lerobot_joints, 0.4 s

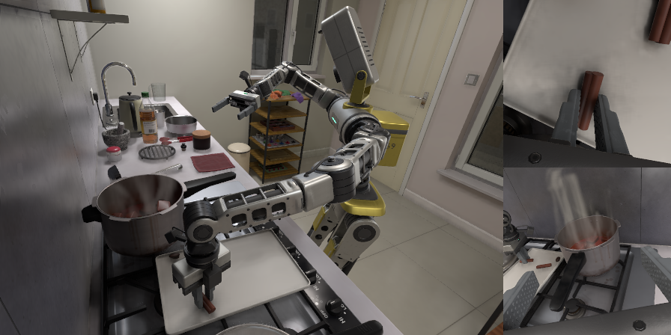R joints 116 31 -106 109 -133 18 67, 501 77 331, 53 80 -27, 84 -55 1, 110. L joints 92 62 -108 41 -78 80 -64, 462 602 58, 0 1 -100, -68 -74 0, 16. Torso joints 458. Base. Camera 354 988 582, 5 -89 -45, -99 -8 6
{"right_j1.pos": 116.5, "right_j2.pos": 30.9, "right_j3.pos": -106.1, "right_j4.pos": 108.8, "right_j5.pos": -133.2, "right_j6.pos": 17.6, "right_j7.pos": 67.3, "right_grip.pos": 100, "left_j1.pos": 92.2, "left_j2.pos": 62.1, "left_j3.pos": -108.1, "left_j4.pos": 41.4, "left_j5.pos": -77.5, "left_j6.pos": 80.3, "left_j7.pos": -64.4, "left_grip.pos": 15, "t1.pos": 457.8, "forward.pos": 0.0, "left.pos": 0.0, "turn_left.pos": 0.0}

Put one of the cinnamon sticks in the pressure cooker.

{"right_j1.pos": 116.4, "right_j2.pos": 30.9, "right_j3.pos": -106.1, "right_j4.pos": 108.7, "right_j5.pos": -133.2, "right_j6.pos": 17.5, "right_j7.pos": 67.3, "right_grip.pos": 100, "left_j1.pos": 101.5, "left_j2.pos": 62.6, "left_j3.pos": -105.8, "left_j4.pos": 45.1, "left_j5.pos": -80.2, "left_j6.pos": 87.8, "left_j7.pos": -59.6, "left_grip.pos": 13, "t1.pos": 457.8, "forward.pos": 0.0, "left.pos": 0.0, "turn_left.pos": 0.0}
